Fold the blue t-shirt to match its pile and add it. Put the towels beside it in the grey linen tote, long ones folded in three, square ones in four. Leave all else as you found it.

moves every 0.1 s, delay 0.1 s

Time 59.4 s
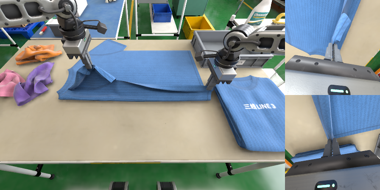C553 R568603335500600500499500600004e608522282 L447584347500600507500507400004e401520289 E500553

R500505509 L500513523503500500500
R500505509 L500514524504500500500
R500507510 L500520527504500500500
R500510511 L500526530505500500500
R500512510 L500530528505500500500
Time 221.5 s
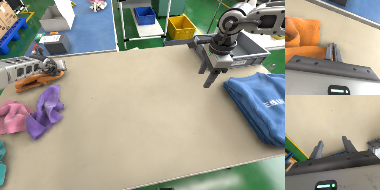C553 R557589334500600500500500600062e604513284 L382624385480575564595500530005e406549289 E500553

hold
L501504498499501500490
hold
L501504499499500499500
hold
hold
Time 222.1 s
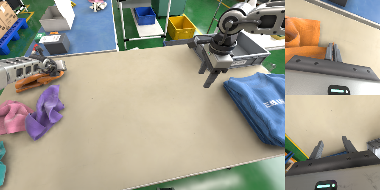C553 R557589334500600500500500600062e604513284 L382624385480575563595500530004e406549289 E500553

hold
hold
L503493497
L505483494
L504475492
L504474492
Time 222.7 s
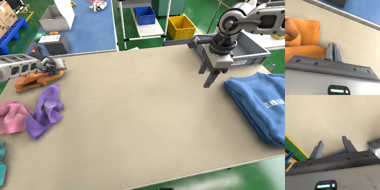C553 R558589334500600500500500600062e605513283 L384620384480575563595500530004e400540287 E500553

L504475493
L504477494e487478493
L502485496
hold
hold
